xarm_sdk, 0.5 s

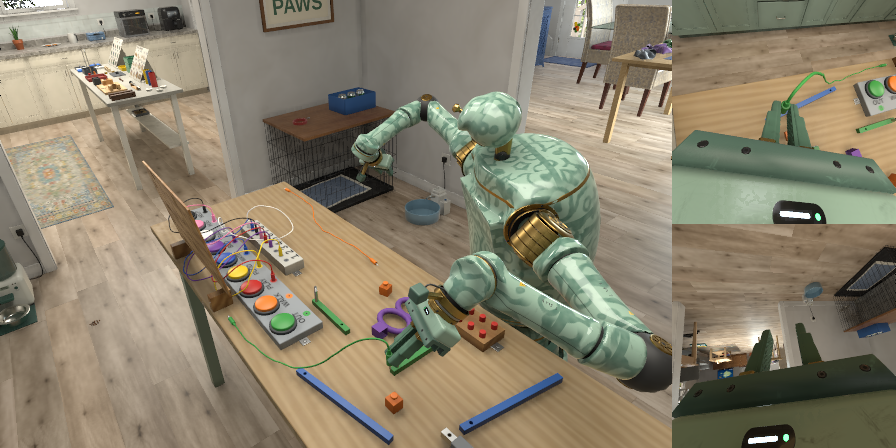R 361 -495 148, -39 -59 -71, 84 -55 -1, 33. L 459 473 217, 69 10 -72, 15 -99 0, 11. Base. Camera 539 1050 836, 1 -86 -50, -100 2 -6
right.set_servo_cartesian([360.9, -494.5, 147.6, -179.6, 45.1, 57.1])
right.set_gripper_position(252)
left.set_servo_cartesian([458.6, 472.8, 217.5, 179.6, -44.0, 8.8])
left.set_gripper_position(82)
base.move(0.0, 0.0, 0.0)

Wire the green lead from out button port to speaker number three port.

right.set_servo_cartesian([361.0, -494.5, 147.5, -179.6, 45.1, 57.1])
left.set_servo_cartesian([466.7, 465.4, 217.8, 179.7, -43.9, 7.8])
left.set_gripper_position(0)
base.move(0.0, -0.9, 0.9)
